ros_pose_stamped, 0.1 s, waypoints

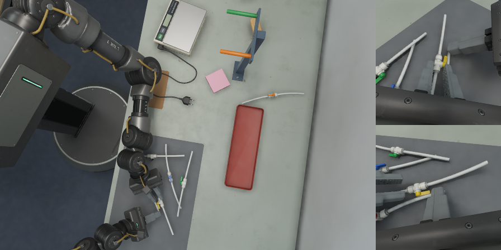R 579 -159 18, 53 52 -67, 70 -71 -1, 0. L 550 -98 38, 63 -43 -64, -65 -75 -13, 18. Base. Camera 576 93 1175, -4 10 -99, 89 46 1
right_pose: {position: {x: 0.5795, y: -0.1586, z: 0.0175}, orientation: {x: -0.846, y: -0.345, z: -0.375, w: 0.157}}
right_gripper: {position: 0.0000}
left_pose: {position: {x: 0.5498, y: -0.0979, z: 0.0376}, orientation: {x: 0.838, y: -0.342, z: 0.415, w: 0.090}}
left_gripper: {position: 0.0182}
base: {forward: 0.0000, left: 0.0000, turn_left: 0.000}

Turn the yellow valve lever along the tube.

right_pose: {position: {x: 0.5791, y: -0.1592, z: 0.0175}, orientation: {x: -0.847, y: -0.343, z: -0.373, w: 0.158}}
right_gripper: {position: 0.0002}
left_pose: {position: {x: 0.5499, y: -0.0972, z: 0.0378}, orientation: {x: 0.837, y: -0.342, z: 0.416, w: 0.094}}
base: {forward: 0.0003, left: 0.0000, turn_left: 0.000}
